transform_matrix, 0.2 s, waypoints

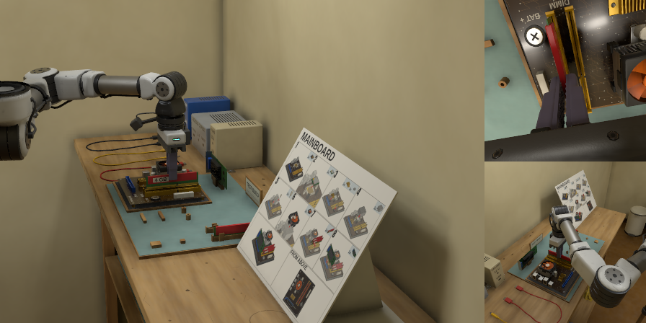R 637 116 77, 0 0 -100, 0 100 0, 5. Camera 226 -1751 728, 29 91 -31, 95 -30 0
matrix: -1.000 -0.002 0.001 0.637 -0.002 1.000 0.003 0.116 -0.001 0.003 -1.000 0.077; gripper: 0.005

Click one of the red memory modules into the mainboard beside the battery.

matrix: -1.000 -0.003 0.001 0.637 -0.003 1.000 0.002 0.117 -0.001 0.002 -1.000 0.074; gripper: 0.000
